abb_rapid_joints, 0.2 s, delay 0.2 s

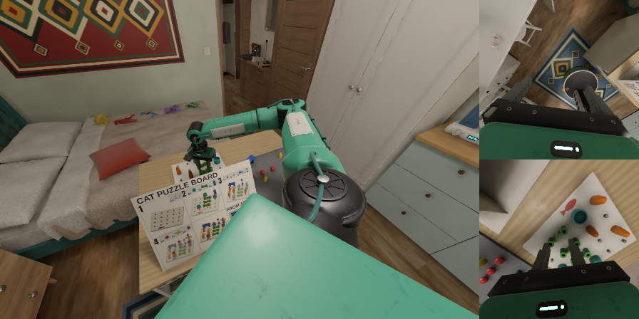R joints 78 66 -93 99 -97 76 99, 561 -420 122, 1 1 -100, 91 42 1, 38. L joints 141 67 -125 99 110 -100 28, 518 460 447, 0 0 -100, 0 -100 0, 110. Torso joints 737. Base. Head -55 43. Camera 102 -68 696, 42 -60 -68, -82 -57 0
T_ROB_R: MoveAbsJ [77.7,65.8,-93.2,98.9,-97.3,76.0,99.2], vmax, fine, tool0;
T_ROB_R: g_MoveTo 38.0;
T_ROB_L: MoveAbsJ [141.4,67.4,-125.2,99.2,109.9,-100.2,27.7], vmax, fine, tool0;
T_ROB_L: g_MoveTo 110.0;
Set_torso [736.6];
Set_base [0.0,0.0,0.0];
Set_head [-55.1,43.0];

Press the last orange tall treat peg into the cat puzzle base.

T_ROB_R: MoveAbsJ [75.9,81.5,-93.1,106.5,-97.1,73.5,60.8], vmax, fine, tool0;
T_ROB_L: MoveAbsJ [141.3,67.4,-125.2,99.2,109.8,-100.2,27.7], vmax, fine, tool0;
